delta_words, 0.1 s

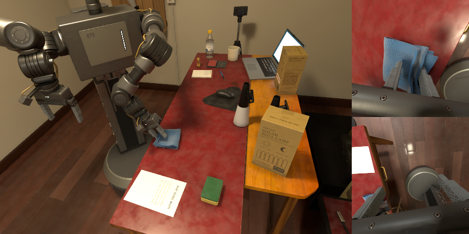R -439 456 596, 0 100 0, -98 0 20, 110. L -132 720 741, 49 87 -10, -84 50 22, 34. Camera 757, -5 63 77, 100 8 0

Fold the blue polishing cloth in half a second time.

L left 11 away 2 tipleft 2
